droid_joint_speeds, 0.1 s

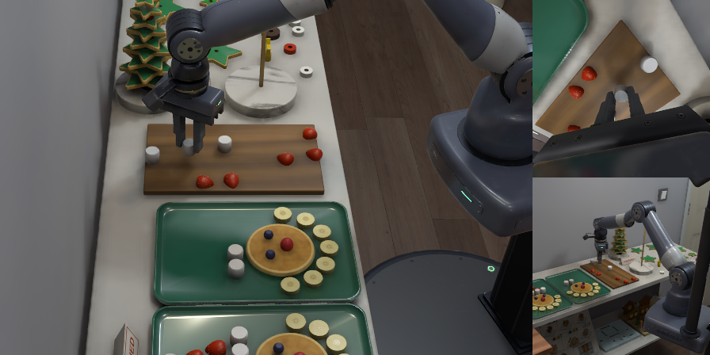R joints 13 56 55 0 69 -58, 633 -134 56, 0 0 -100, 70 -71 0, 24. Torso joints 505. Base. Camera 987 1022 1081, -30 -68 -68, -93 36 5

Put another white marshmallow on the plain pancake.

[0.00, -0.11, -0.05, 0.00, 0.16, 0.00, 0.79, 0.001, 0.000, 0.000, 0.00]
